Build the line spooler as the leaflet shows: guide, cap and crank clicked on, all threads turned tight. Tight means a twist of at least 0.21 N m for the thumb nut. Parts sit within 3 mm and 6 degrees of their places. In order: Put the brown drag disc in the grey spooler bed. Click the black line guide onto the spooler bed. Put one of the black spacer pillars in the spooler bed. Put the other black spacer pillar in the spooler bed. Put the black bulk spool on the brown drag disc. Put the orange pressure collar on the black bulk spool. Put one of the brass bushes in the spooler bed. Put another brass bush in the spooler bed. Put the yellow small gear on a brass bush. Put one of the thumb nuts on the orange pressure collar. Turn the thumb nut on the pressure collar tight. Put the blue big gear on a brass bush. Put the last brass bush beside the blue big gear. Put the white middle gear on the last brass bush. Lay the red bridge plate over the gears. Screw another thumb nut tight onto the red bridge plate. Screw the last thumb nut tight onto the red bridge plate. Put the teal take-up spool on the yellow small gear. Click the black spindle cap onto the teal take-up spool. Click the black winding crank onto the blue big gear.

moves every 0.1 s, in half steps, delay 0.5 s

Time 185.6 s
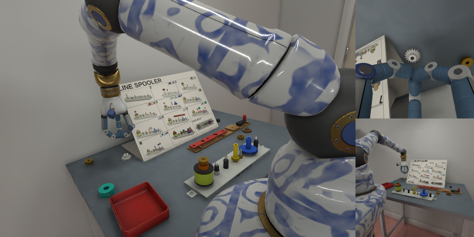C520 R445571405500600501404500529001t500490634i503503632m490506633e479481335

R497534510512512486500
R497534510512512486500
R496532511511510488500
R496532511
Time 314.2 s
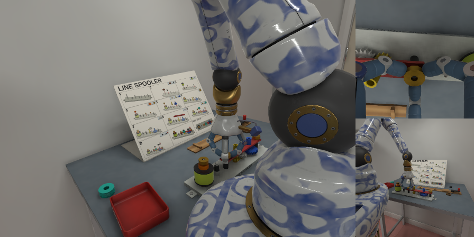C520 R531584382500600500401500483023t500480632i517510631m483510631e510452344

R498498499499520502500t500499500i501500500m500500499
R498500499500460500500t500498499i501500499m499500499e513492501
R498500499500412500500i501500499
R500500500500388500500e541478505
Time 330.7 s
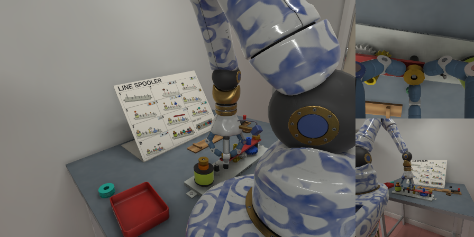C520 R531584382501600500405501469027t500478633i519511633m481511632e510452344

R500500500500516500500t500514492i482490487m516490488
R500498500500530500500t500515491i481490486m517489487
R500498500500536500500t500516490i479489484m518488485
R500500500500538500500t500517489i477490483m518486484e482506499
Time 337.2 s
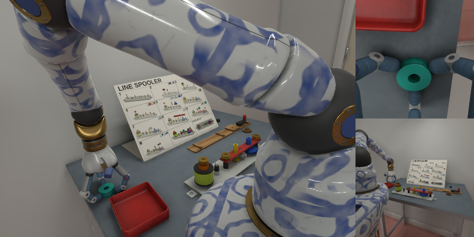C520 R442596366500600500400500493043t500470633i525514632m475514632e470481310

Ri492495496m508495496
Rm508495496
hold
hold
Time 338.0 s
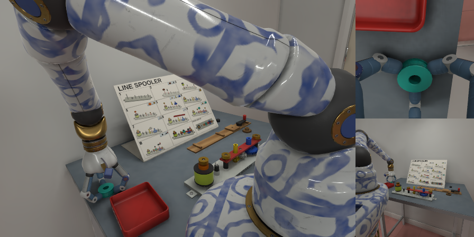C520 R442596366500600500400500493038t500473633i523514632m477514632e470481310

R603466529498494499500e541450521
R609472527498494499500e539454524
R611474528499494497500e542456528
R612476529501494498500e544458532
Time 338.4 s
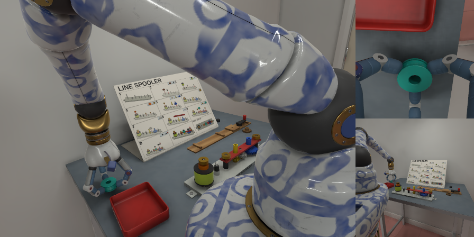C520 R446590367499600500400499492037t500473633i523514632m477514632e472477310

R614476530501494498500e546462533
R612476529501494498500e548464534
R611476528499492497500e547468535
R614474530499492497500e547472535
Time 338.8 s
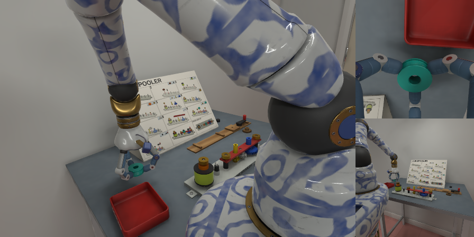C520 R467583372499600500401499488037t500473633i523514632m477514632e481466314

R614474530499494497500e546476533
R614476530501494498500e546478533
R612476529501494498500
R612476529499494497500
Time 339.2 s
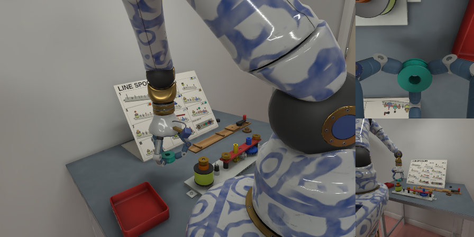C520 R490578378498600500401498484037t500473633i523514632m477514632e491457321

R611480528499494497500
R606486528501494498500
R584502522501494498500e520506541
R557516514
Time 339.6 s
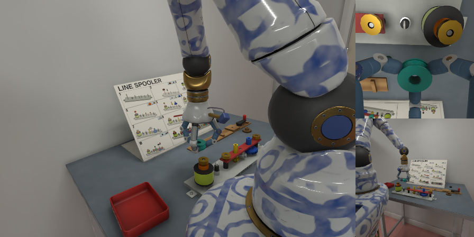C520 R514573384498600500402498479037t500473633i523514632m477514632e502451329

R527516509
R510506503
R502500501501500498500
hold
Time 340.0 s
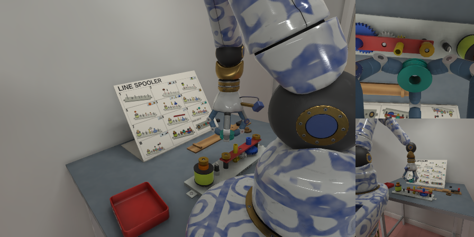C520 R536569389498600500403498474037t500473633i523514632m477514632e512448337

hold
R500504500
R500508500
R499512502501498498500
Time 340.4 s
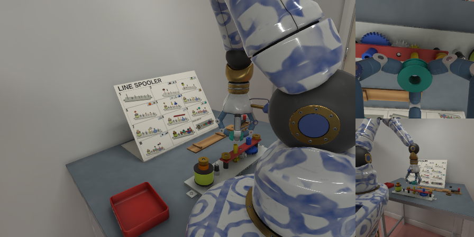C520 R541572390499600499404499473037t500473633i523514632m477514632e513450342

R497512501
R498512499
R500510500
R500510500
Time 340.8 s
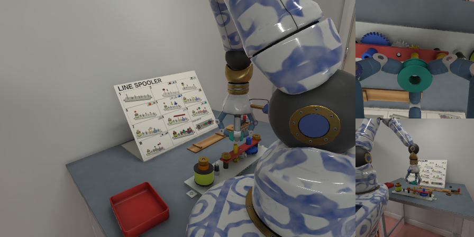C520 R541572391499600500404499473037t500473633i523514632m477514632e513450342

R500512500
R500512500
R500510500
R500510500
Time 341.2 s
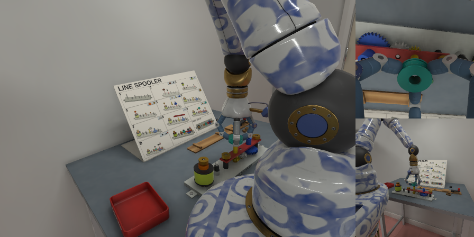C520 R541575391500600500404500472037t500473633i523514632m477514632e512451344

R500512500
R500512500
R500510500
R500510500
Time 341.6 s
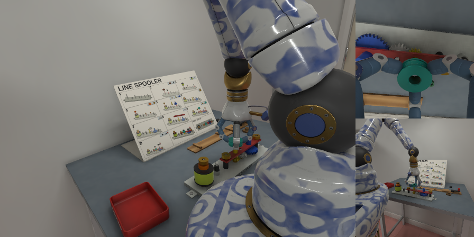C520 R541577391500600500404500472037t500473633i523514632m477514632e512452346

R500512500
R500512500
R500510500
R500508500
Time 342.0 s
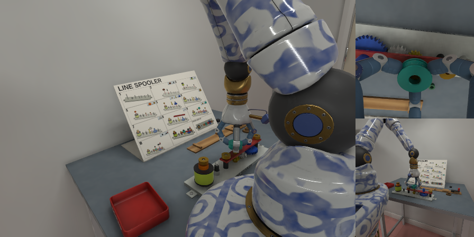C520 R541580391500600500404500472037t500473633i523514632m477514632e512453348

R502506501
R500506500
hold
R500502500
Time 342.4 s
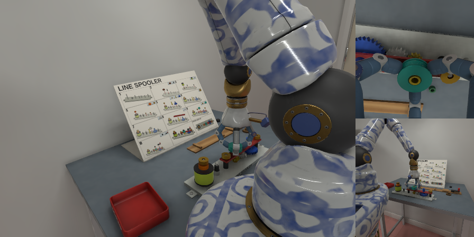C520 R541582391500600500404500472037t500473633i523514632m477514632e512454350

hold
R500500500
hold
Rt500505497i494497497m506497497
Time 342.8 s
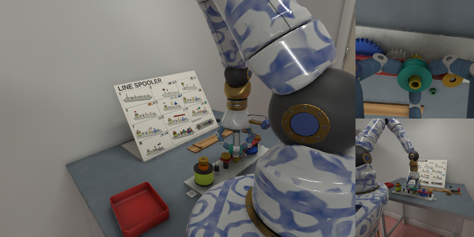C520 R541584391500600500404500472037t500473633i523514632m477514632e512455352

R500498500t500502499i498499499m502499499
Rt500499500i501500500m499500500
R500498500t500498500i501500500m499500500
R500494500t500498500i502501500m499501500
R500476500t500498500i502501500m498501500
R499454502498498499500t500496501i503502502m496502501e496482466
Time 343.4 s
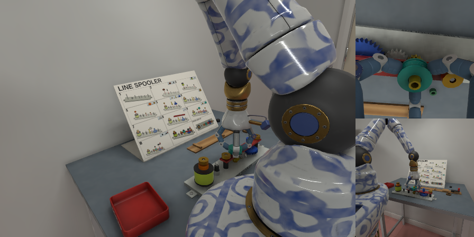C520 R541584391500600500404500472037t500473633i523514632m477514632e512455352

R497432510498496499500i502501501e496478454
R492424526500492500500t500503500i498498500m503498500e500480456
R482440556500490500500i497498499m503498499
R471466584500490500500t500504499i497498499
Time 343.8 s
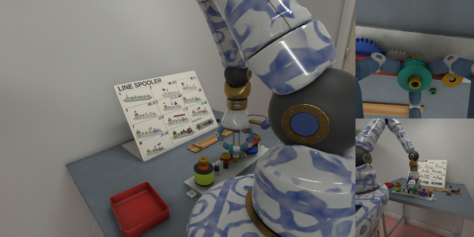C520 R541583391500600500404500472041t500471633i525515632m476515632e512455352

R466486598498490499500
R466496600500490500500t500503499i496498499m504498499
R466500600502490501500t500503500i498499500m502499500e475550560
R464504601502490501500t500502500i499499500
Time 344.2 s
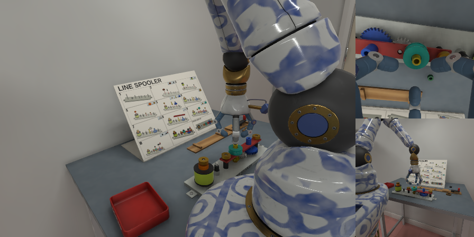C520 R540571393500600500405500469047t500468634i527516633m473516633e512450343

R466512598502490501500t500504498i496498498m503498498
R470522586502492501500t500500499i499499500m501499500
R479534562502492501500t500502499i496498498m504498498
R487538536503492502500t500498501i501501501m499500501
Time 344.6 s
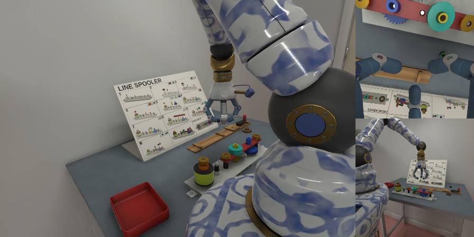C520 R534566412501600499407500462039t500473633i524514632m476514632e507457351

R494526515
Rm498501502
hold
R500500500500500500500
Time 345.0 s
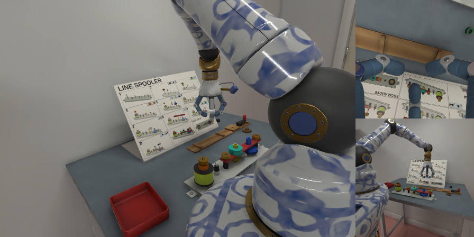C520 R527569432501600499410500456031t500477631i520512631m479512631e504469364

hold
hold
hold
B497496500
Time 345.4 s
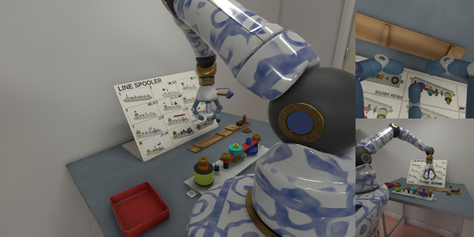C520 R525574437500600500412500453033t500475632i521512632m479512632e504473368

B492488500
B486480500
B482473500
B479469500
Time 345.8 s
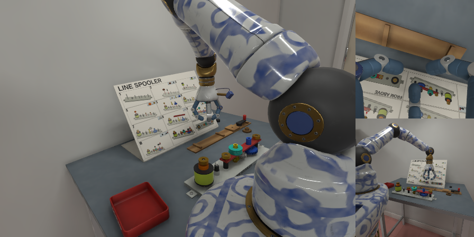C520 R525574437500600500412500453034t500475632i521512632m478512633e504473368

B477468501
B478469501
B480471500
B484477500
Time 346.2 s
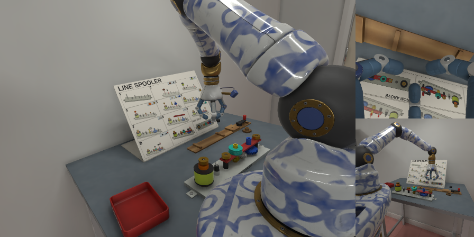C520 R532574440500600500412500453034t500475632i521513632m478512633e509473371

B489484500
R499498497
hold
hold
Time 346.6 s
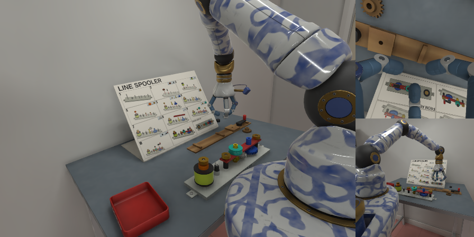C520 R545574448500600500412500453034t500475632i521513632m478512633e523473378

hold
hold
hold
R509506521
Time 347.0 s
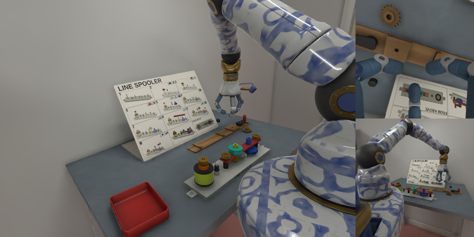C520 R551574452500600499412500453034t500475632i521513632m478512633e530473383

R520510546
R532510573
R536506591
R520510603
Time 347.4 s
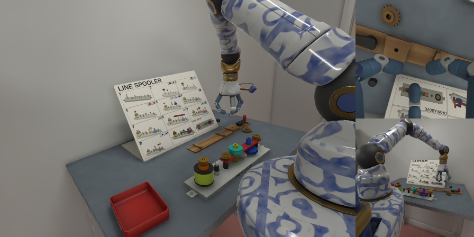C520 R551574451500600500412500453034t500475632i521513632m478512633e530473383

R494518604
R461528590
R439538571
R446542550
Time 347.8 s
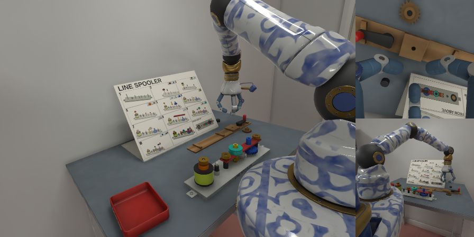C520 R556576462500600499412500453034t500475632i521513632m478512633e534479389

R463542532
R482524515503502502500
hold
R497500501
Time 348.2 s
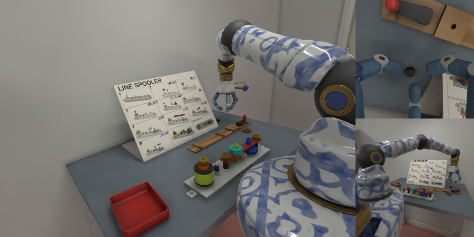C520 R552580482500600498412500453034t500475632i521513632m478512633e543497403

hold
hold
hold
R498518503
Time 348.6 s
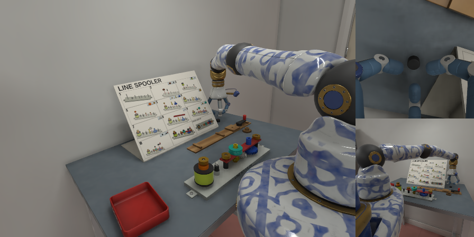C520 R546587488500600499411500454034t500475632i521513632m478512633e548513408

R497536505500498500500t500502501i499499501m502499500
R497544505t500503499i498498499m503498498
R499538502t500502500i499499500m501499500
R500522500
hold
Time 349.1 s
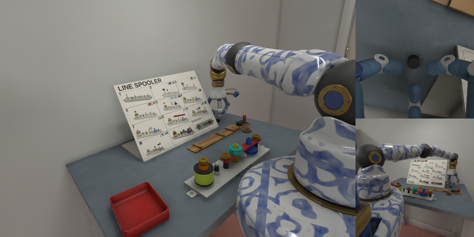C520 R545587488500600500411500454034t500475632i521513632m478512633e547512408

hold
hold
Ri499500500m501500500
R500500500t500501499i497498498m504498498
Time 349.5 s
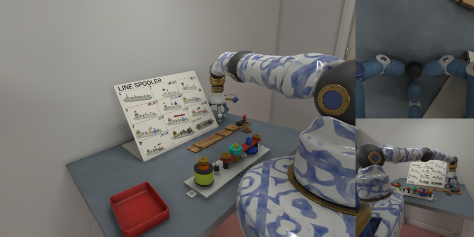C520 R545595489500600500412500453030t500477632i520511632m480511632e550519409

R500502500t500501500i498499500m502499500
Rt500504500i496498500m504498500
Rt500504501i497498501m503498501
Rt500504501i497498501m504498501
Rt500504500i496498500m504498500
Rt500499500i500500501m505497500
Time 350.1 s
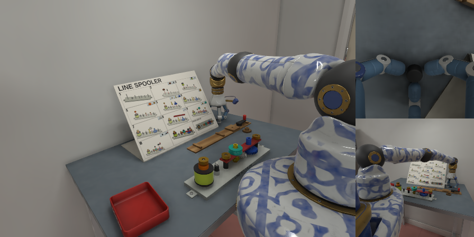C520 R545596489500600500412500453029t500477632i519511632m481511632e549519409

Rt500502498i496498497m504498497
Rt500506496i491495494m509495493
Rt500509494i488493491m511494491
Rt500507496i491495494m508495494
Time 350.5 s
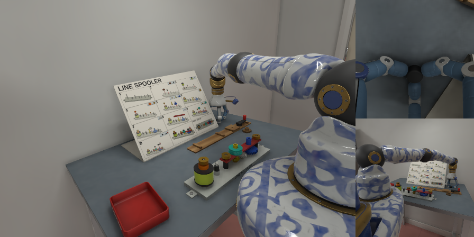C520 R545596489500600500412500453021t500481633i516509632m484509633e549519409

hold
hold
Ri492494494
hold
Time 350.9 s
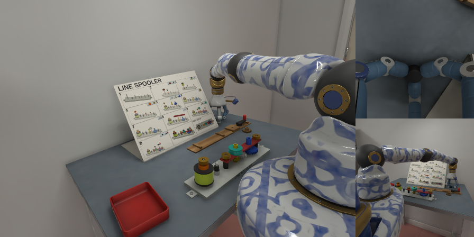C520 R545596489500600500412500453017t500482632i514508632m487508632e549519409

Ri491494494
Rt500507496m509495494
hold
Rm509494494
Ri490493493
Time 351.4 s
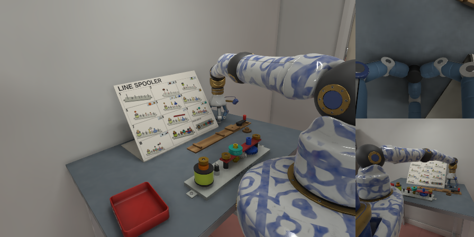C520 R545596489500600500412500453017t500482632i514508632m487508632e549519409

R500496500t500508495m509494493
R500474500m510494493
R501448498
R501420498501502498500i490492492
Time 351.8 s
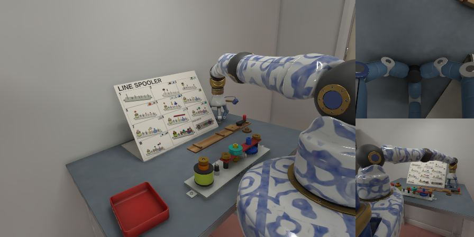C520 R545596489500600500412500453016t500482632i514508632m487508632e549519409

R501402494501504498500t500509495i489492492m510493492e484440488
R499394481500506500500e472424477
R497396464500508500500
R496416438498508499500
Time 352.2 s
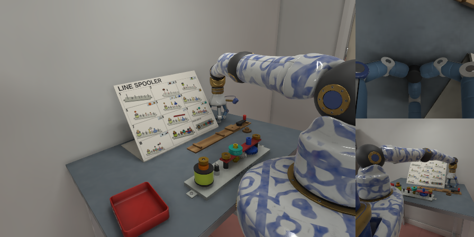C520 R545594489500600500412500453016t500482632i514508631m487507632e549518409

R496442413498508499500
R495470396498508499500
R493488386498510499500e446414417
R496498385497510498500e458428416
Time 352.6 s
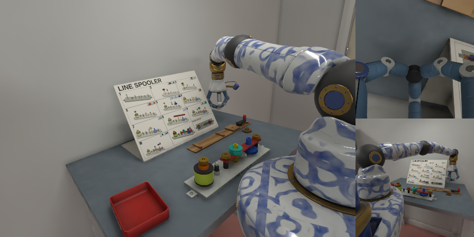C520 R545575487500600501410500455016t500482632i514508631m487507631e545505406

R496502385497508498500e470434419
R494502384497508498500e480438417
R494502384498508499500e487442417
R493502386498508499500e496446417
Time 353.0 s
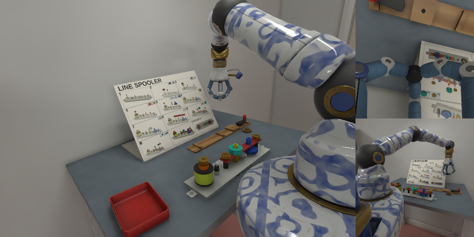C520 R544563474500600501408500460016t500482632i514508631m487507631e534481391

R495502387497508498500e504450420
R495502387497508498500e511454419
R495502387497508498500t500509494i490491492m510493493e518456419
R496502385498508499500e526458418
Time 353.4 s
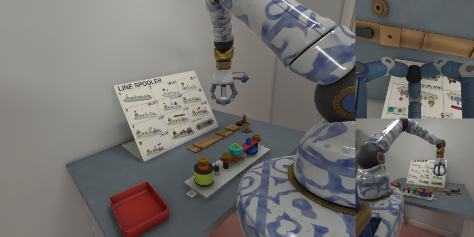C520 R543562447500600501405500467016t500482632i514508631m487507631e527466373

R493504386498510499500
R494518393498510499500
R494532405497508498500
R496544434497506498500
